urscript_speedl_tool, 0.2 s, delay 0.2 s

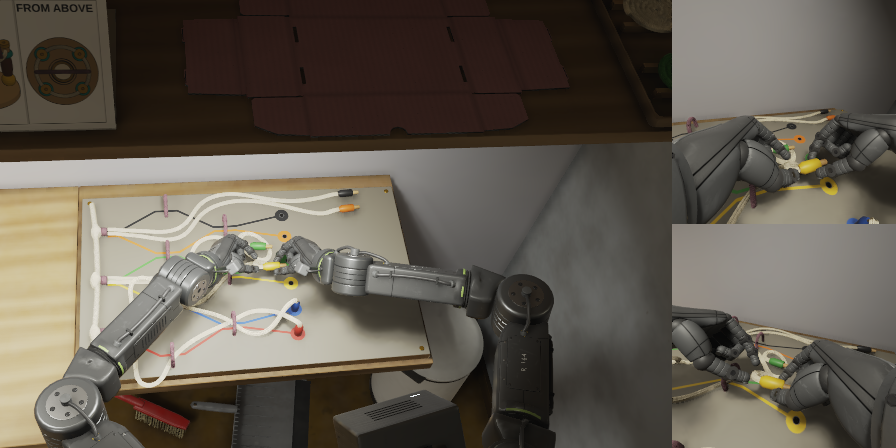R 77 1333 799, -58 81 -5, -9 0 100, 3, tips 13 31 105, 12 56 105, 5 37 56, -8 35 51, -18 34 46. L 28 1320 798, 71 70 11, 15 0 -99, 7, tips 13 -26 105, 13 -53 105, 5 -37 62, -8 -34 56, -18 -33 50. Base. Camera 1385, 12 82 56, 99 -14 0

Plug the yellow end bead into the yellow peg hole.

speedl(in_tool([0.000, 0.000, 0.000, 0.00, 0.00, 0.00]), a=5) # right
rq_move(255) # right
set_thumb([0.000, 0.000, 0.000]) # right
set_index([0.000, 0.000, 0.000]) # right
set_middle([0.000, 0.000, 0.000]) # right
set_ring([0.000, 0.000, 0.000]) # right
set_little([0.000, 0.000, 0.000]) # right
speedl(in_tool([-0.002, 0.001, 0.026, 0.00, 0.00, 0.00]), a=5) # left
rq_move(233) # left
set_thumb([0.000, 0.000, 0.000]) # left
set_index([0.000, 0.000, 0.000]) # left
set_middle([0.000, 0.000, 0.000]) # left
set_ring([0.000, 0.000, 0.000]) # left
set_little([0.000, 0.000, 0.000]) # left
set_base([0.000, 0.000, 0.00])
